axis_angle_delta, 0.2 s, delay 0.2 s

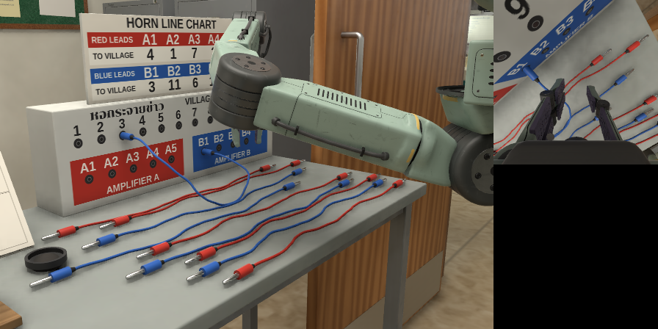R 755 -100 103, 12 -11 -99, -64 -77 1, 39. Base. Camera 31 766 324, 62 -74 -25, -77 -64 -1

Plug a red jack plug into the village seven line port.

position: -0.1 -2.1 -0.2; rotation: 0.10 0.07 -0.99 17.5
